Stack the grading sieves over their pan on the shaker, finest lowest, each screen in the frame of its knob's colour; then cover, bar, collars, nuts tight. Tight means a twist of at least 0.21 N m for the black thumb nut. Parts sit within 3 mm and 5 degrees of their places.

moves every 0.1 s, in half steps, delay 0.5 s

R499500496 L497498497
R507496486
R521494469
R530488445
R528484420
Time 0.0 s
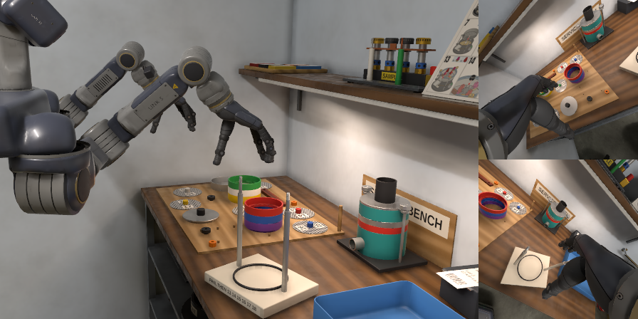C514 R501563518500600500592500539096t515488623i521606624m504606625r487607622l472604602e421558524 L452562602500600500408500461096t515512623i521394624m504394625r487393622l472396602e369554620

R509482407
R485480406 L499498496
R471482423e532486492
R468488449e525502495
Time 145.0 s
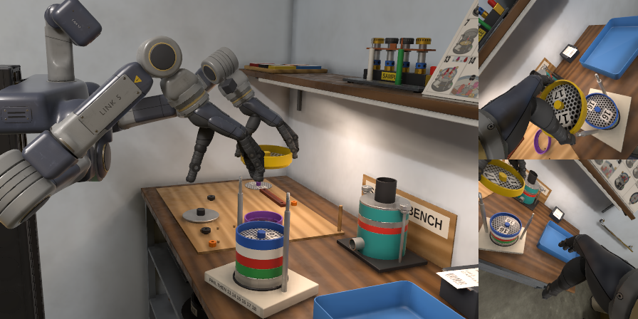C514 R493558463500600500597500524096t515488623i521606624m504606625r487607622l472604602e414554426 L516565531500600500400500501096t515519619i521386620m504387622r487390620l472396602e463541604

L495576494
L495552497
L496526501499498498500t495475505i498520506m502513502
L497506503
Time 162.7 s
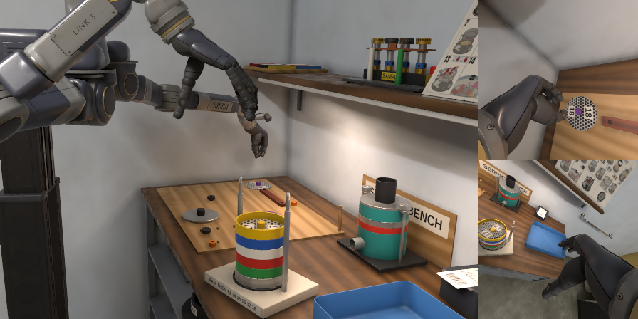C514 R489528454500600500600500508096t515488623i521606624m504606625r487607622l472604602e405524429 L522610732500600500443500418018t515471625i521438626m504438626r487437622l472436609e437548675

L499496498m500498501
L499494498i500499500m500499500
L499492498
L497488500
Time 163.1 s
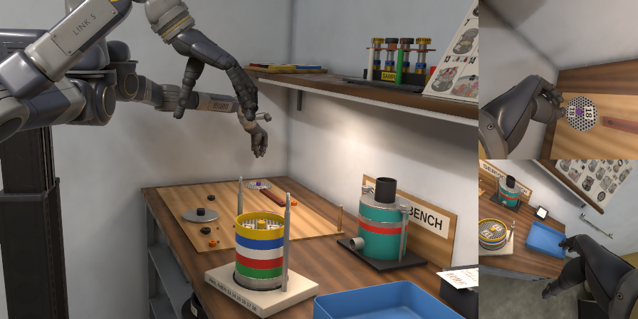C514 R489528454500600500600500508096t515488623i521606624m504606625r487607622l472604602e405524429 L522610732500600500443500418008t515464624i521442625m504441625r487440622l473438609e437548675

L497474500
L496464495
L498472478500504500500
L497486458500510500500
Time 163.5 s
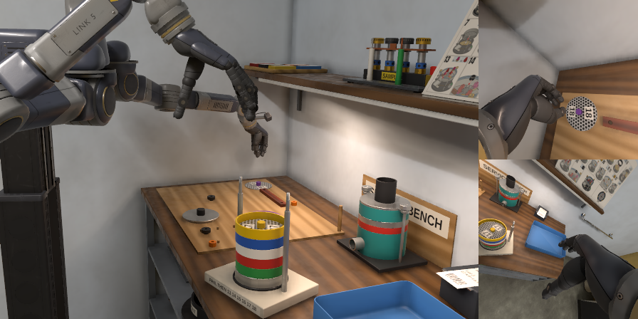C514 R489528454500600500600500508096t515488623i521606624m504606625r487607622l472604602e405524429 L522609732500600500443500418010t515465624i521441625m504441626r487440622l473438609e437548675

L495502431500516500500
L495514409500520500500e458514509
L496520397500522500500e464512506
L497520396500524500500e471514503
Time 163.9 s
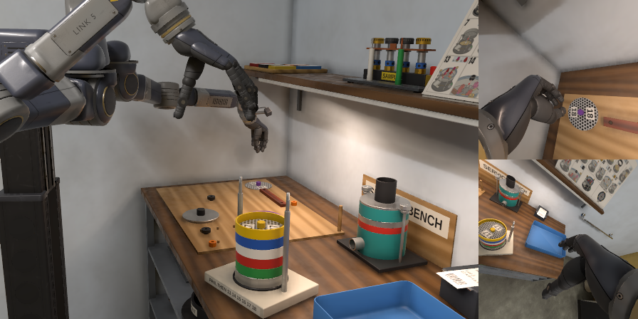C514 R489528454500600500600500508096t515488623i521606624m504606625r487607622l472604602e405524429 L522604731500600500443500418010t515465624i521441625m504441625r487440622l473438609e436546676

L497520396497524500500e477516501
L496520397497522500500
L496520397500522500500
L496520397500524500500e493518495
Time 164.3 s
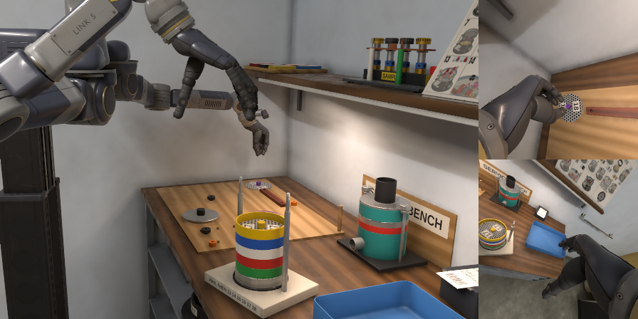C514 R489528454500600500600500508096t515488623i521606624m504606625r487607622l472604602e405524429 L522605715500600501433500426010t515465624i521441625m504441625r487441622l473438609e428548678

L496520397498524501500e501514494
L496520397498524501500e505516493
L497520396500524500500e509518492
L497520396500522500500e514518491
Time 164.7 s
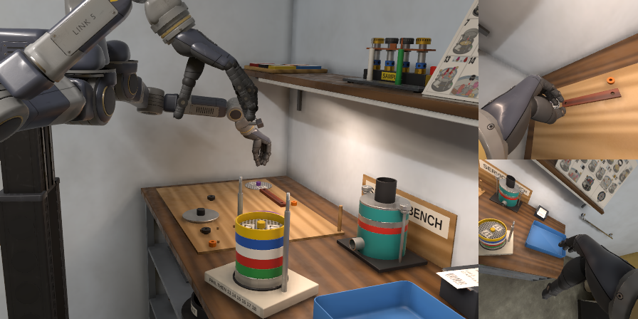C514 R489528454500600500600500508096t515488623i521606624m504606625r487607622l472604602e405524429 L522610692500600500421500439010t515465624i521441625m504441625r487441622l473438609e422551678

L496520397500522500500e520518489
L496520397500522500500e523518487
L496520397498524501500e526520484
L496520397497524500500e530520483
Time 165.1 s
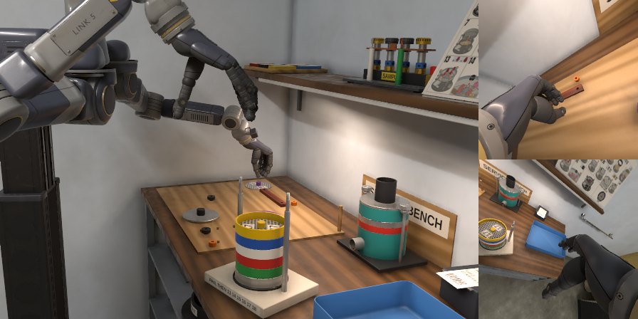C514 R489528454500600500600500508096t515488623i521606624m504606625r487607622l472604602e405524429 L521615669500600500411500455010t515465624i521441625m504441625r487441622l473438609e421555677

L497520399499522498500e534518482
L498518406500522500500
L496514426500518500500
L495510450500512500500
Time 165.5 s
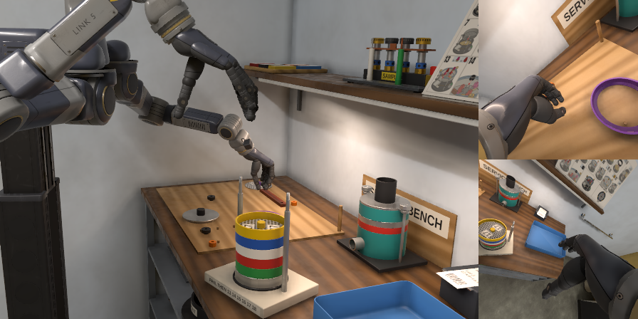C514 R489528454500600500600500508096t515488623i521606624m504606625r487607622l472604602e405524429 L521619646500600501404500471010t515465624i521441625m504441625r487441622l473438609e425559675

L498504476
hold
hold
hold
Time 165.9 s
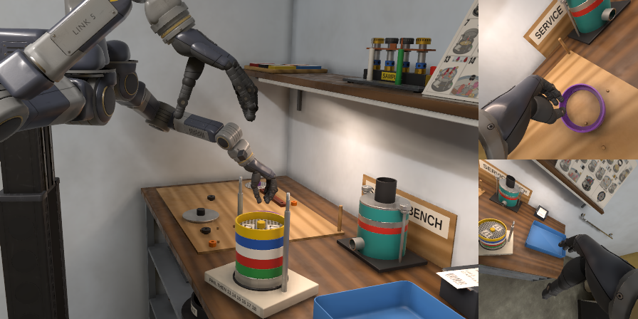C514 R489528454500600500600500508096t515488623i521606624m504606625r487607622l472604602e405524429 L521624624500600500401500488010t515465624i521441625m504441625r487441622l473438609e432564671

hold
hold
L497500500
L497500503
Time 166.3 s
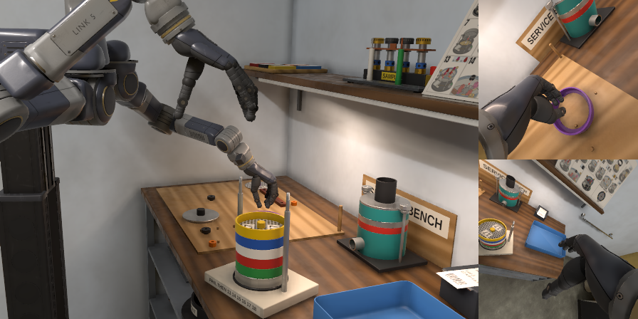C514 R489528454500600500600500508096t515488623i521606624m504606625r487607622l472604602e405524429 L521625619500600501400500491010t515465624i521441625m504441625r487441622l473438609e435565669

hold
hold
hold
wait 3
L498502504502500496500
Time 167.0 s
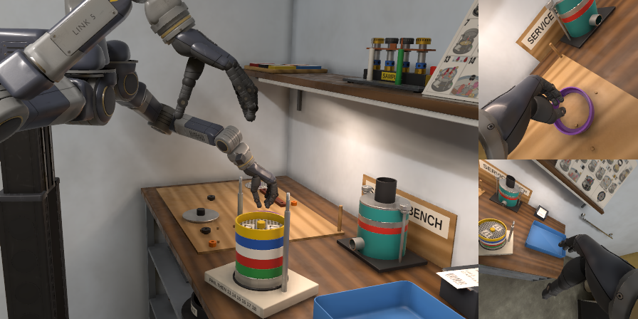C514 R489528454500600500600500508096t515488623i521606624m504606625r487607622l472604602e405524429 L521625619500600500400500491010t515465624i521441625m504441625r487441622l473438609e435566669

L498504510504500492500
L498506510504500489500
L498508507504502489500
L497512505
L498514501502500499500
L499514498e505504496
L499512496e505502496
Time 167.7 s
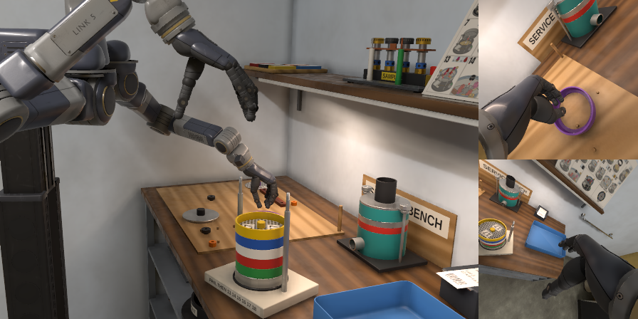C514 R489528454500600500600500508096t515488623i521606624m504606625r487607622l472604602e405524429 L521625621502600502400503491010t515465624i521441625m504441625r487441622l473438609e433566669

L499514498494500499500e496504498
L497518503489500499500
L497518505489500499500
L498516504492500499500
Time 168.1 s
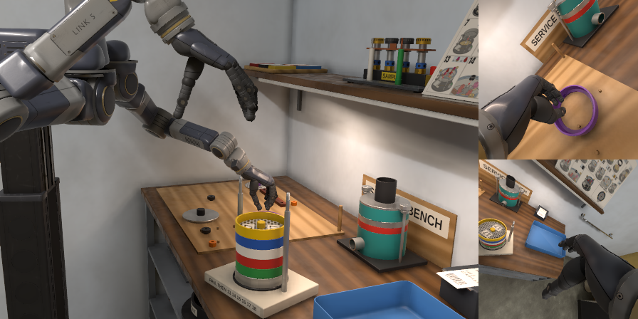C514 R489528454500600500600500508096t515488623i521606624m504606625r487607622l472604602e405524429 L521628622507600504401508492010t515465624i521441625m504441625r487441622l473438609e430569668

L498510501496500498500
hold
L498500501
hold
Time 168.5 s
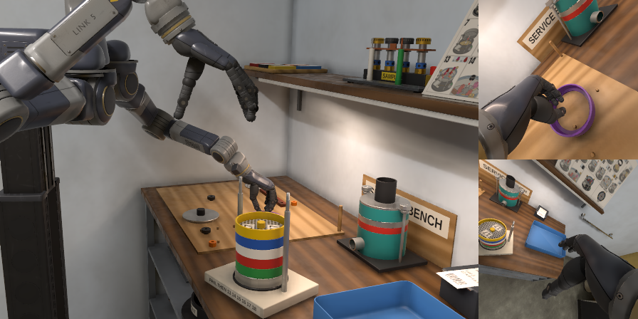C514 R489528454500600500600500508096t515488623i521606624m504606625r487607622l472604602e405524429 L521632621507600499401507491010t515465624i521441625m504441625r487441622l473438609e429570668

Lt500504500i500496500m500496500r500496500l500496500
Lt500513500i500488500m500488500r500488500l500491500
Lt500519500i500481500m500485500r500483500l499483500
Lm500486500r501488500l500486500
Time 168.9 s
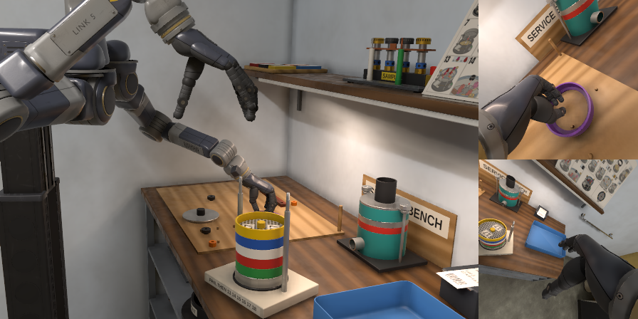C514 R489528454500600500600500508096t515488623i521606624m504606625r487607622l472604602e405524429 L521634621508600496401508491010t515465624i521441625m504441625r487441622l473438609e428571667

Lm500491500r500491499l500490500
L498490501501500504500
L500480500505500509500
L500476500506500511500t500501500r500499500
L499478498505500509500
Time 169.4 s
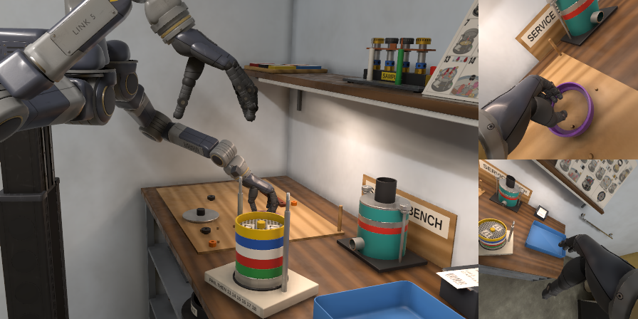C514 R489528454500600500600500508096t515488623i521606624m504606625r487607622l472604602e405524429 L521634621508600496401508491039t515480625i521426625m504427625r487426622l472424610e428571667

L499484498502500506500
hold
hold
hold
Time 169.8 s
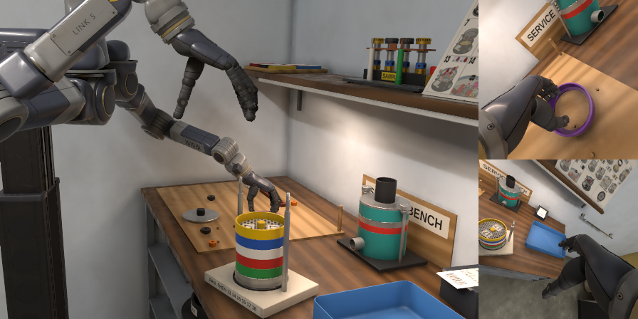C514 R489528454500600500600500508096t515488623i521606624m504606625r487607622l472604602e405524429 L521632621505600498401505491049t515485624i521421625m504421625r487421621l472418610e430569668

hold
L499490524500494500500e495488509
L499480550500488500500e486480517
L500474575500484500500e475478520
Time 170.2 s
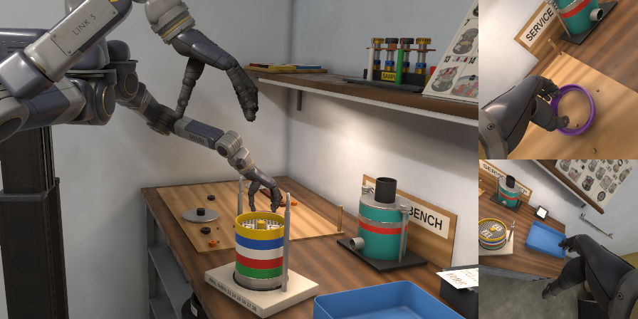C514 R489528454500600500600500508096t515488623i521606624m504606625r487607622l472604602e405524429 L521629621500600500400500491050t515486624i521421625m504421625r487420621l472418610e434566669

L499470594500480500500e469476523
L499470602500478500500e469474523
L500470601500478500500e473478517
L502470600500478500500e477474516
L500470601500476500500
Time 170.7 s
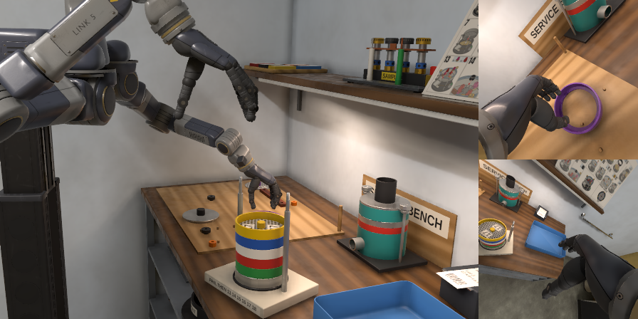C514 R489528453500600500600500508096t515488623i521606624m504606625r487607622l472604602e405524429 L521627626500600500401500487050t515486624i521421625m504421625r487420621l472418610e432564670

L500470601500476500500
L500470601500478500500e488478510
L500470601500478500500e493472511
L500468601500478500500
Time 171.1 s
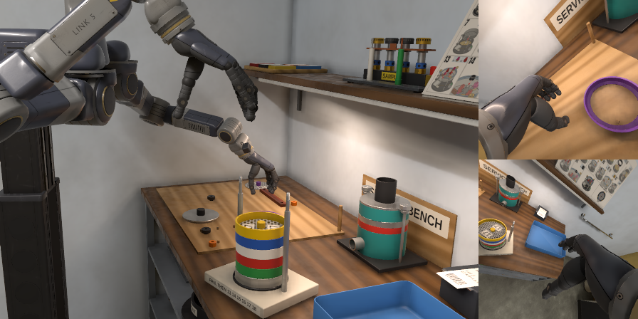C514 R489528454500600500600500508096t515488623i521606624m504606625r487607622l472604602e405524429 L521621648500600500404500471050t515486624i521421625m504421625r487420621l472418610e425559675

L499468599502478499500
L500470598502478499500e507478505
L500470598500478500500
L501470595500478500500
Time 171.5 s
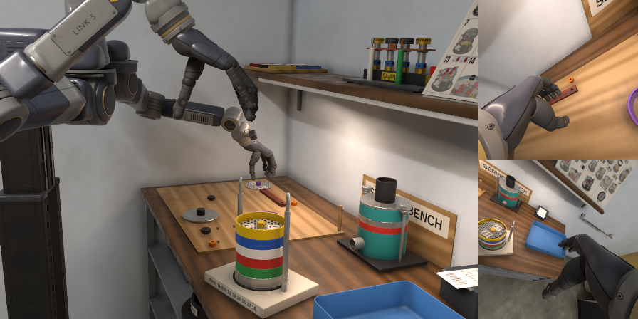C514 R489528454500600500600500508096t515488623i521606624m504606625r487607622l472604602e405524429 L522614670500600500411500455050t515486624i521421625m504421625r487420621l472418610e422554678

L500478575502482499500
L499484550502488499500
L498490525
L498496510501498502500
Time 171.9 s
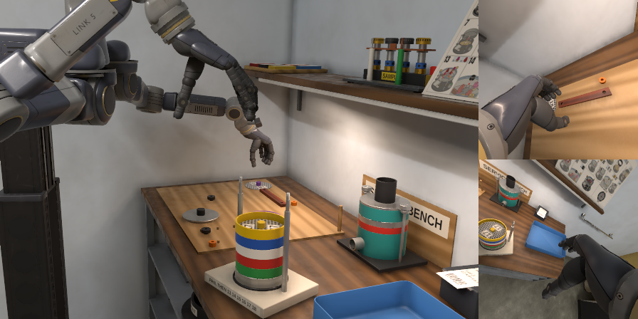C514 R489528454500600500600500508096t515488623i521606624m504606625r487607622l472604602e405524429 L522607695500600500421500438050t515486624i521421625m504421625r487420621l472418610e422548679

hold
hold
hold
hold
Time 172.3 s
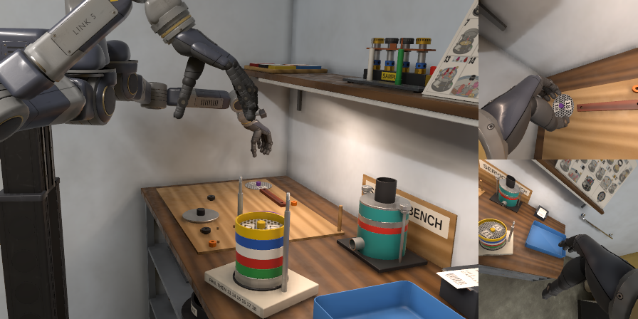C514 R489528454500600500600500508096t515488623i521606624m504606625r487607622l472604602e405524429 L522603709500600499429500430050t515486624i521421625m504421625r487420621l472418610e425546679

hold
L497498497
hold
hold
